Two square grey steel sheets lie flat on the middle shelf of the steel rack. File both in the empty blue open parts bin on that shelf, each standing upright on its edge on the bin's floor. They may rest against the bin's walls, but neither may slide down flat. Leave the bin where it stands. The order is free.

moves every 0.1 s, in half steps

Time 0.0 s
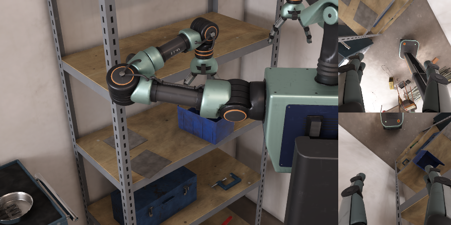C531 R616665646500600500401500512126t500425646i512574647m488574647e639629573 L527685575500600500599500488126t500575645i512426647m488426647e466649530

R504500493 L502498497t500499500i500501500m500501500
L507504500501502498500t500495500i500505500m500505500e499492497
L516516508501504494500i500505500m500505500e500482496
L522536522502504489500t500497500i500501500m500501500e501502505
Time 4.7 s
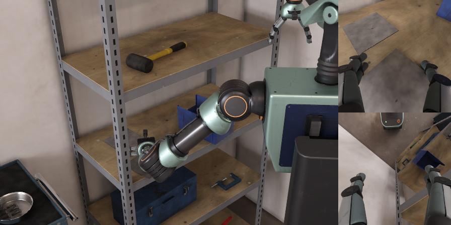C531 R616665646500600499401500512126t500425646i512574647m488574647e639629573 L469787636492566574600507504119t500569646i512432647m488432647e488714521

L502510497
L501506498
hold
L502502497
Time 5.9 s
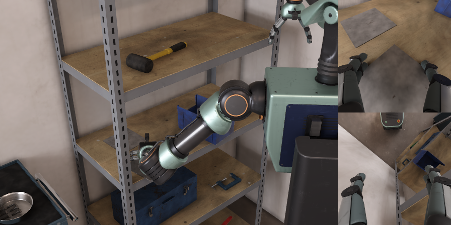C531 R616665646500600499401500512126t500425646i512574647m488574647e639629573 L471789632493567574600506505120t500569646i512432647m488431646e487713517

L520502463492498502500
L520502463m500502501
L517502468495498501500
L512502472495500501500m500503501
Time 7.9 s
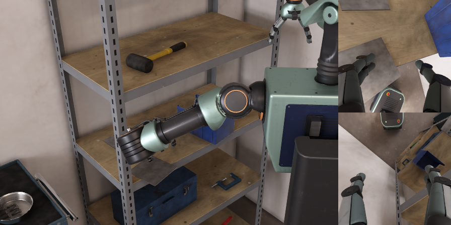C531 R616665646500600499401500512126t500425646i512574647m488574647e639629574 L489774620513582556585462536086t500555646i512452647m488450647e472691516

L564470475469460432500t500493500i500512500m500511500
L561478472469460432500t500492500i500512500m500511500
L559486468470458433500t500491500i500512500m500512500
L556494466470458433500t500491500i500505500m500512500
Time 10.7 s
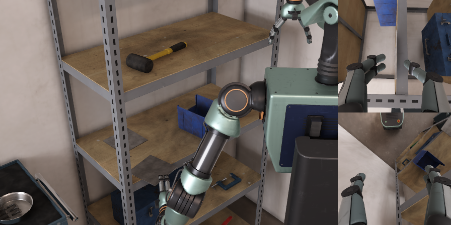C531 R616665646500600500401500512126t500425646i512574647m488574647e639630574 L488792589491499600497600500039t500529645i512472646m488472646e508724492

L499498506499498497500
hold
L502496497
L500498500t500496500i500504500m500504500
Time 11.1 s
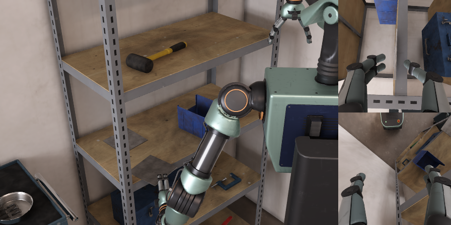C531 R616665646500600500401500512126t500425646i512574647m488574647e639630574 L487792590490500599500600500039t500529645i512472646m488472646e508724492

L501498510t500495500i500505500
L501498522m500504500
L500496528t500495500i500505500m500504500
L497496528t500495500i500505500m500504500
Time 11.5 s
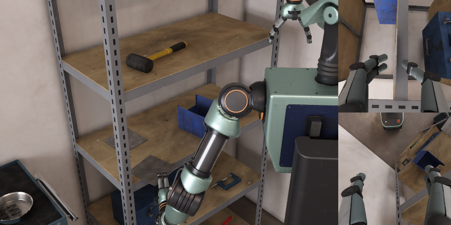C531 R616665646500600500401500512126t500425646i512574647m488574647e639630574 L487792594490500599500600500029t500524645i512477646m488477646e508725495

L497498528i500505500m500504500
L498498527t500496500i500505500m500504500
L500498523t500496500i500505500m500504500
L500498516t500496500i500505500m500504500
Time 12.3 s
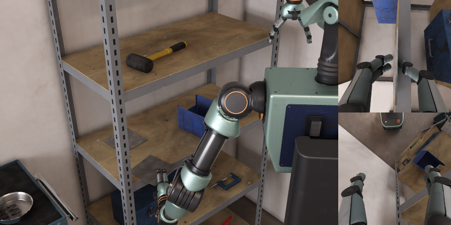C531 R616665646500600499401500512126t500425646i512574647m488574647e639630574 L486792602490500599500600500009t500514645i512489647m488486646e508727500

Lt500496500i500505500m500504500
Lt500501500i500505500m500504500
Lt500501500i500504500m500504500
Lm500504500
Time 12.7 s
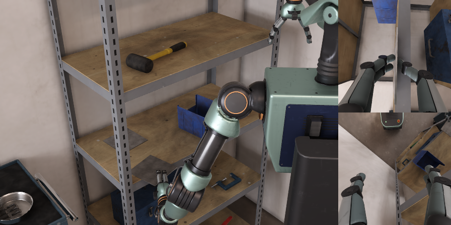C531 R616665646500600499401500512126t500425646i512574647m488574647e639630574 L486792602490500599500600500004t500513646i512494647m488490646e508727500

L501490498i500501500m500504500
L501480498m500504500
L501462498t500489495i500508496m500506497
L501444498t500477489i500516492m500513493
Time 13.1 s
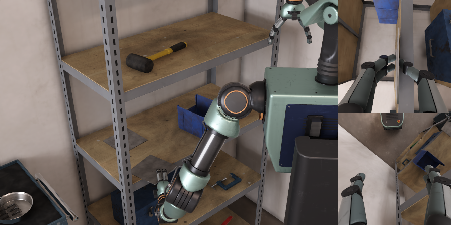C531 R616665646500600499401500512126t500425646i512574647m488574647e639630574 L486790602490500599500600500004t500516646i512495647m488494646e506725497

L502424497t500470483i500520488m500517489
L502410497t500473484i500521488m500513492
L502404497i500523487m500512493
L504412498t500474485
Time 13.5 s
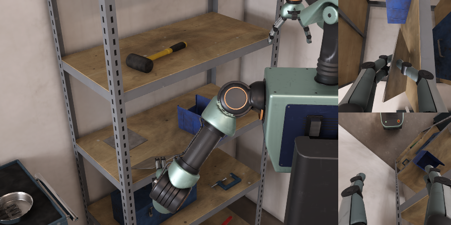C531 R615665646500600499401500512126t500425646i512574647m488574647e639630574 L485773602490501599500600499000t500511644i512495647m488497644e495714488

L505444499t500475487i500525486m500515492
L504474500i500526485m500517491
hold
hold
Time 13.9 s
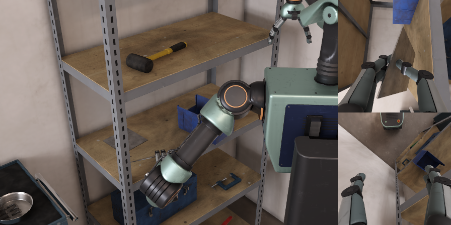C531 R616665646500600499401500512126t500425646i512574647m488574647e639630574 L486766602490501599501600499000t500511644i512494647m488496645e490709487

L502476501504498500500
L501458510505498499500
L513440529510494492500
L530430551514490485500
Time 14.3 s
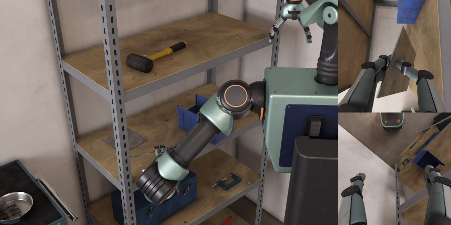C531 R615665646500600499401500512126t500425646i512574647m488574647e639630574 L486759605487499599504600502000t500511644i512494647m488496645e488706488

L546428570518488478500t500476488i500527484m500517490
L554434584521486473500
L560440590523486470500
L562444591521486468500
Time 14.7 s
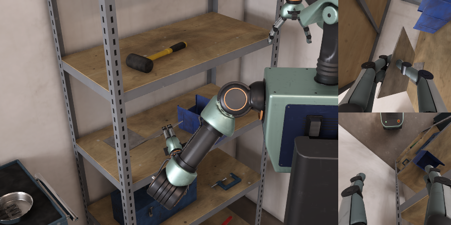C531 R616665646500600499401500512126t500425646i512574647m488574647e639630574 L496746622476489597522596516000t500511644i512494647m488496645e497718494

L564446592521488466500
L567446594521488466500
L566448591519488465500
L568448592519488465500
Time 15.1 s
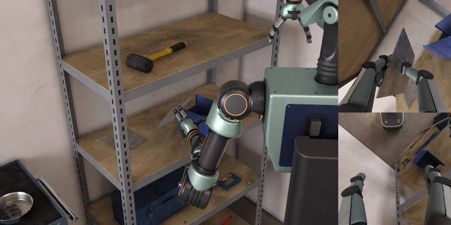C531 R615665646500600499401500512126t500425646i512574647m488574647e639630574 L507738639465484592540587530000t500511644i512494647m488496645e519733509

L569448591517488464500
L570450589514488464500t500477488i500527483
L570450589513490463500
L571452587509488461500
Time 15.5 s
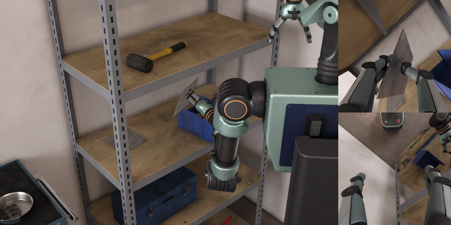C531 R616665647500600499401500512126t500425646i512574647m488574647e639629573 L522727661451487586560567544000t500511644i512495647m488497645e542736531

L571460580506486459500
L569470572503486460500
L559486557499484460500
L551502543494482459500
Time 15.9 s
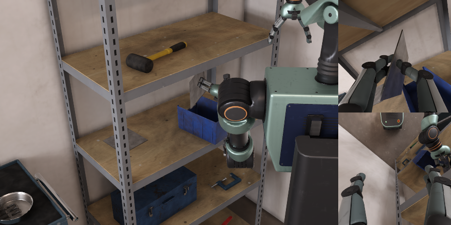C531 R616665647500600499401500512126t500425646i512574647m488574647e639629573 L534723676441499581570549552000t500511644i512496647m488497645e558728551

L541518525489480461500
L529528513487480464500
L519534504484478465500
L510538499484478465500
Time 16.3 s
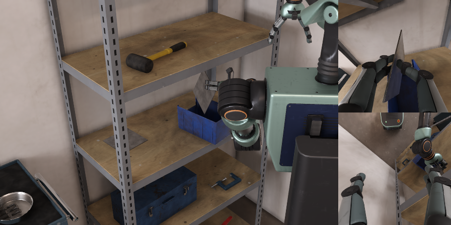C531 R616665647500600499401500512126t500425646i512574647m488574647e639629573 L541729681433524571574533559000t500511644i512496647m488497644e565719562

L503538495483476466500
L494538494482476468500
L485538493482476468500
L477542491483476466500
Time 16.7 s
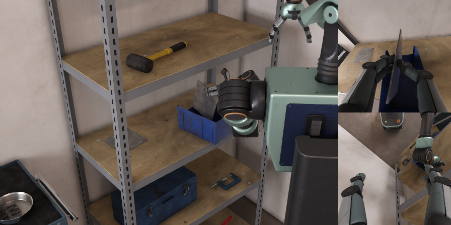C531 R616665647500600499401500512126t500425646i512574647m488574647e639629573 L541739681431549554570524568000t500511645i512497646m488497644e563711572

L473542491484478469500
L471540490484480472500
L476534490489484479500
L482530487494490487500
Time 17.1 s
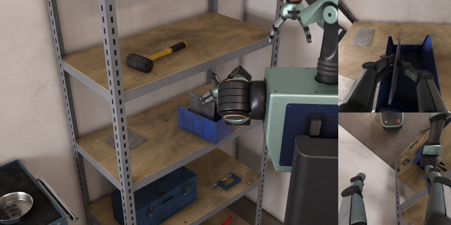C531 R615665647500600499401500512126t500425646i512574647m488574647e639629573 L535750680437570535562518576000t500511645i512497646m488497644e558704580

L489524487497494493500
L496520488499498497500
L498514492
L501512491
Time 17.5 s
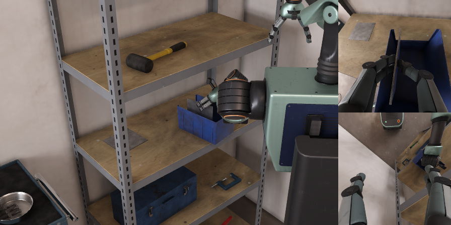C531 R615665647500600499401500512126t500425646i512574647m488574647e639629573 L533756678439572532561517577000t500511645i512498646m488497645e556704580

L500508493
L501506494
L501502494
hold
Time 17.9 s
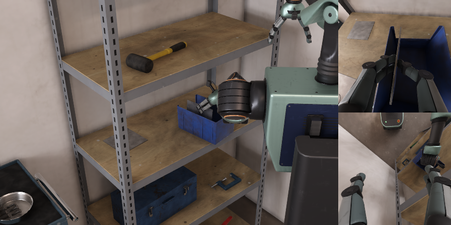C531 R615665647500600499401500512126t500425646i512574647m488574647e639629573 L533759678439572533561517577000t500511645i512498645m488497645e556704580

hold
L500498496t500488495i500512493m500509495
Lt500500501i500501500m500501500
Lt500501500i500499500m500499500
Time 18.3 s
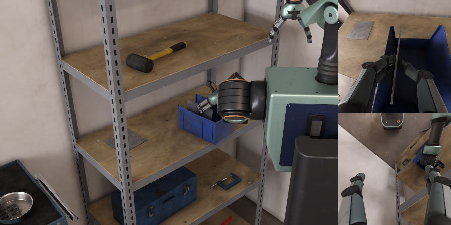C531 R616665647500600499401500512126t500425646i512574647m488574647e639629573 L533759678439572533561517577000t500513645i512497646m488496645e556703580

Lt500502499i500497500m500497500
Lt500503499i500496500m500496500
L501496494t500504499i500491500m500493500
Lt500504500i500491500m500493501
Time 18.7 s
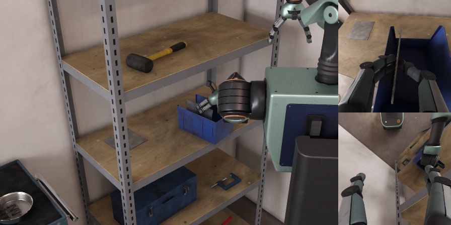C531 R616665647500600499401500512126t500425646i512574647m488574647e639629573 L533759678439572533561517577007t500516645i512493646m488492645e556703580

Lm500494501
Li500496501m500496501
Lt500501501m500497501
L500494493
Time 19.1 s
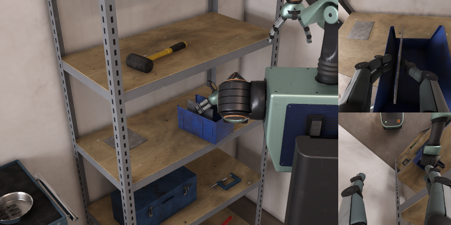C531 R616665647500600499401500512126t500425646i512574647m488574647e639629573 L533759678439572533561517577017t500520646i512486647m488486646e556703580

L500490493
L498486492
L495480490499504502500
L490480485496506502500
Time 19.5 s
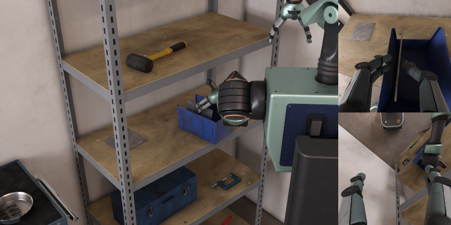C531 R616665647500600499401500512126t500425646i512574647m488574647e639629573 L532756677439572533562518576018t500520646i512485647m488485647e556706579

L487482483496506502500t500499499
L489484484496504502500
L492488486
L493490489t500498500
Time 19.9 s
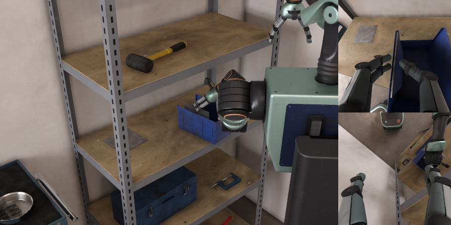C531 R616665646500600499401500512126t500425646i512574647m488574647e639629573 L530754675439572533564520574017t500519645i512485647m488485647e554710576

L491492488t500497500
L495484490
L498474492
L495466490502500504500
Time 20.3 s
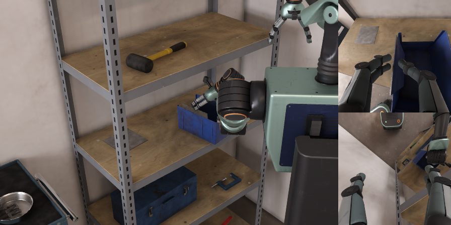C531 R616665647500600499401500512126t500425646i512574647m488574647e639629573 L528750673439572533564520574014t500516645i512485647m488485647e553711574

L489460484508502510500
L481458470517506518500
L471462447527510525500
L459464429533512531500
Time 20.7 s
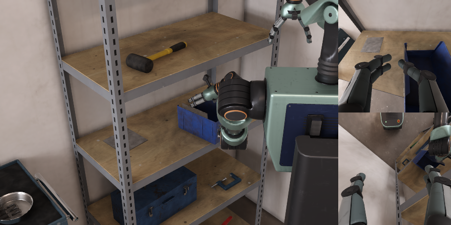C531 R616665647500600499401500512126t500425646i512574647m488574647e639629573 L523742666432557546565518574014t500516645i512485647m488485647e553720564

L452462413538516537500
L451458407539518540500
L452456398536520541500
L454452398535520540500
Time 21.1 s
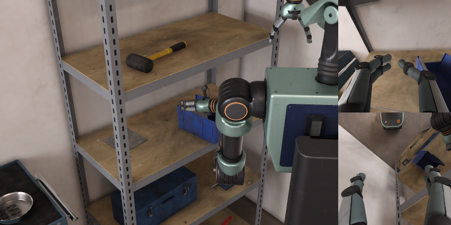C531 R616665646500600499401500512126t500425646i512574647m488574647e639629573 L514734650428528564569517570014t500516645i512485647m488485647e546735535

L458452400531522537500
L466450402528522535500
L472450406524522533500
L479454419519520530500
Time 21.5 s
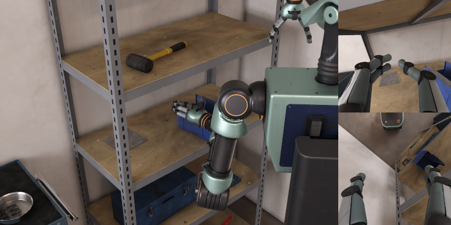C531 R616665646500600499401500512126t500425646i512574647m488574647e639630574 L506723628438494578576523561014t500516645i512485647m488485647e529735507

L487464441514514523500
L495476462508508514500
L500488481
hold
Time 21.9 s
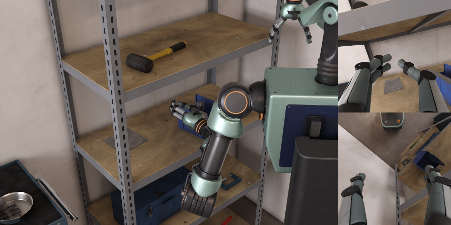C531 R615665646500600500401500512126t500425646i512574647m488574647e639630574 L505718621444485581577527558014t500516645i512485647m488485647e518730497

L503498499502500501500
hold
L500498496
hold
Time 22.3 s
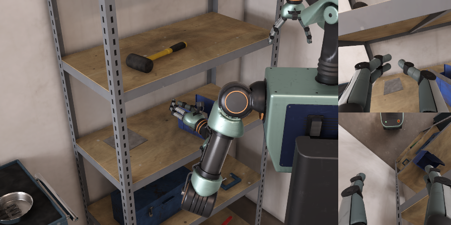C531 R616665646500600499401500512126t500425646i512574647m488574647e639630574 L505718622444485581577527558014t500516645i512485647m488485647e518730497

hold
hold
hold
L504500498
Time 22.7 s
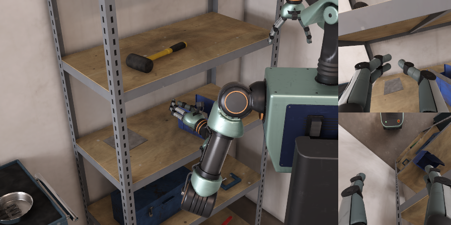C531 R616665646500600500401500512126t500425646i512574647m488574647e639630574 L505718621444485581577527558014t500516645i512485647m488485647e518730497

hold
hold
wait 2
R504506493e501504498 L501504498e500510504
R504516493e501514498 L501514498e500520504
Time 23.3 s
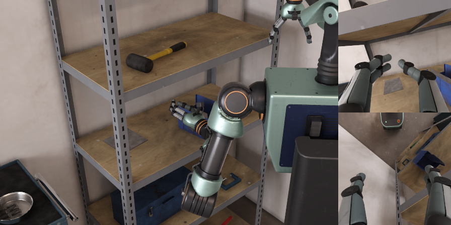C531 R616665646500600500401500512126t500425646i512574647m488574647e639630573 L505719621444485581577527558014t500516645i512485647m488485647e518730496

R503526495e500528500 L502524497e501530503
R503534495e500536500 L502532497e502536501
R503544495e499534497 L502542497e503542502
R503552495e500516488 L502550497e506546501
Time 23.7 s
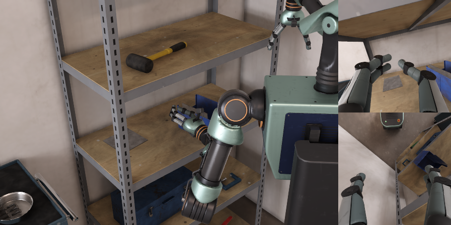C531 R616673646500600499401500512126t500425646i512574647m488574647e639636573 L505727621444485581577527558014t500516645i512485647m488485647e518737496

R504548493e499522490 L502546497e503544502
R504542493e499536497 L502544497e502544504
R503540495e501546503 L502540497e502544504
R503540495e501546503 L501538498e501544503
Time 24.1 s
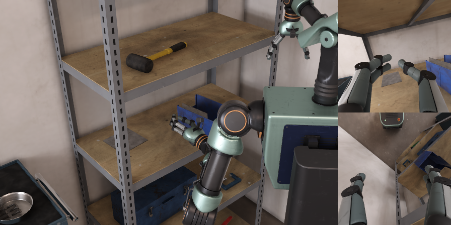C531 R616683646500600500401500512126t500425646i512574647m488574647e639641572 L505737621444485581577527558014t500516645i512485647m488485647e519746496

R503540495e501546503 L503538499e501544503
R503540495e501546503 L501540498e502544504
R503540495e501546503 L502540497e502544501
R503538495e501544503 L502536497e501542503
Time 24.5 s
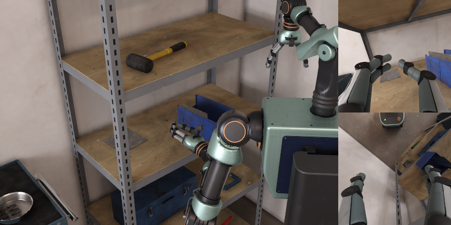C531 R616692646500600499401500512126t500425646i512574647m488574647e639650572 L505745621444485581577527558014t500516645i512485647m488485647e519755496

R503538495e502544501 L502536497e501542503
R503542495e501546503 L502540497e501544503
R503540495e501548503 L501540498e501546503
R503540495e501546503 L501540498e502544504
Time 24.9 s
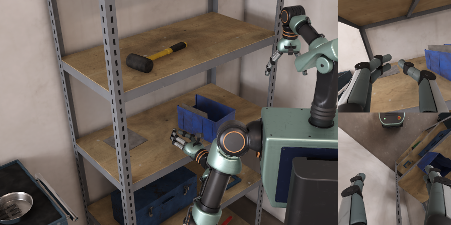C531 R616700646500600500401500512126t500425646i512574647m488574647e639659572 L505754621444485581577527558014t500516645i512485647m488485647e518764496

R503540495e501546503 L501540498e501544503
R503540495e502544501 L502538497e502542501
R503540495e502544501 L502538497e502544501
R503540495e502544501 L502538497e501544503
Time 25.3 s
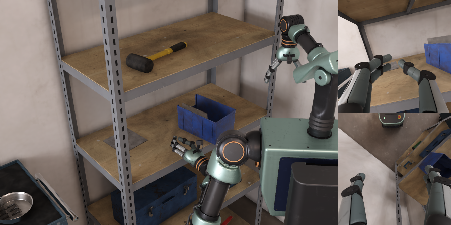C531 R616709646500600500401500512126t500425646i512574647m488574647e639667572 L505763621444485581577527558014t500516645i512485647m488485647e518773496

R503540495e501546503 L501540498e502544504
R503538495e501546503 L501538498e501544503
R503540495e501546503 L501538498e501544503
R503540495e501546503 L502538497e502544501
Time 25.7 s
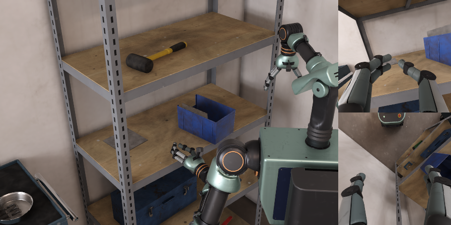C531 R616718646500600500401500512126t500425646i512574647m488574647e639676572 L505771621444485581577527558014t500516645i512485647m488485647e518781496

R503538495e501546503 L502536497e502542501
R503532495e501562510 L502532497e501542503
R503524495e502568513 L501524498e497538505
R502516497e502546508 L501514498e498524503
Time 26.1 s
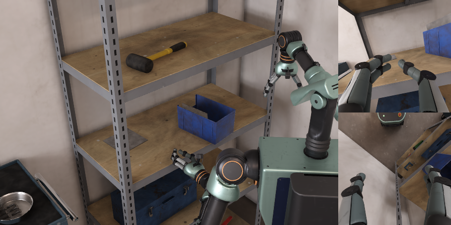C531 R616724646500600500401500512126t500425646i512574647m488574647e639688573 L505778621444485581577527558014t500516645i512485647m488485647e518790496

Re501516503 Le501510503
L502498497
R502500492
hold
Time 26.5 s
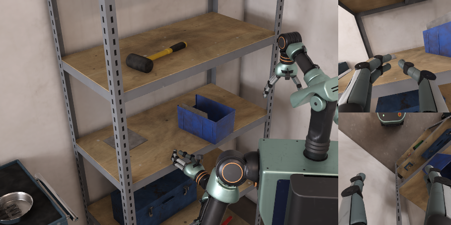C531 R616725646500600500401500512126t500425646i512574647m488574647e639690573 L505779621444485581577527558014t500516645i512485647m488485647e518791497

hold
L492492516503506499500t500506500i500493500m500494500
L483484536504512500500t500514500i500485500m500486500
L470474557506518501500t500522500i500478500m500478500
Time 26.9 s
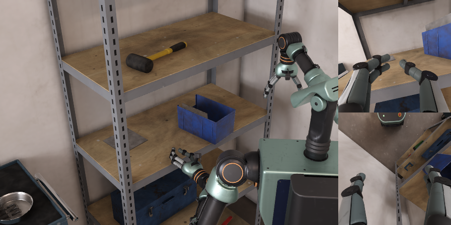C531 R616725646500600499401500512126t500425646i512574647m488574647e639689573 L503778625447483583579526555025t500522645i512480647m488480647e512789500

L463470569506524501500t500526500i500474500m500474500
L457466575505526499500t500527500i500473500m500472500
L454464577504526498500t500526500i500472500m500472500
L454466577501526498500t500521500i500476499m500476499
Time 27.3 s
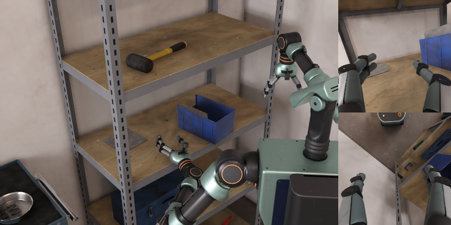C531 R616725646500600499401500512126t500425646i512574647m488574647e639689573 L494772641463480591588524542089t500554646i512448648m488447648e492778512

L451470578499526497500t500513500i500484499
L446476575498524496500t500509499
L442482573495524497500t500506500
L438490572490522497500t500504500
